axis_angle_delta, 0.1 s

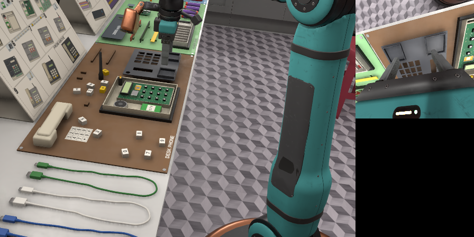R 577 -324 52, 0 0 -100, -34 94 0, 83. Camera 49 745 635, 33 -75 -57, -89 -45 8

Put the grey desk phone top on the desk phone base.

position: 0.0 0.1 -0.6
